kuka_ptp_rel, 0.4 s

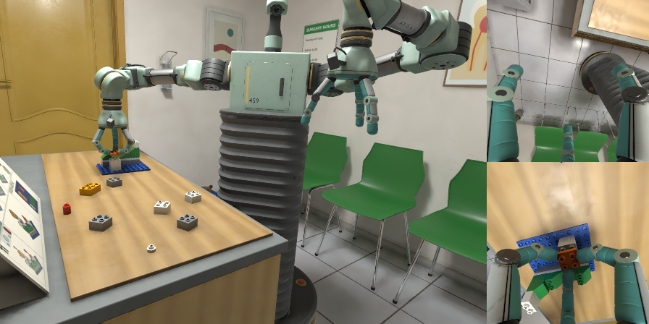R joints 116 98 -123 124 -129 104 -98, 286 -483 73, 0 1 -100, 5 -100 -1, 33, tips 0 -26 133, 21 11 133, -20 12 132. L joints 104 44 -87 102 -120 124 -74, 481 226 249, 0 0 -100, 0 -100 0, 142, tips 0 82 147, 71 -41 147, -71 -41 147. Torso joints 337. Base. Camera 1124 149 298, -95 -20 -23, -22 97 6

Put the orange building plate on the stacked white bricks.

R: PTP_REL {A1 -0.43, A2 -0.12, A3 -0.45, A4 -0.16, A5 0.11, A6 -1.10, A7 0.52}
R: GRIP(17.6)
